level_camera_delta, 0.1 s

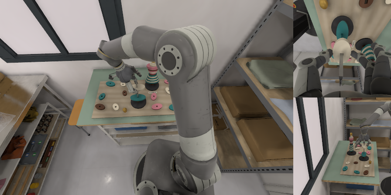R -72 567 470, 38 93 2, -4 0 100, 53, tips 0 -40 176, 30 94 176, 0 36 178, -30 94 176. Base. Camera 768, 0 83 56, 100 0 0

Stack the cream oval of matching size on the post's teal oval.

R499522500500500492485t500508499i500500500m500489498r500500500
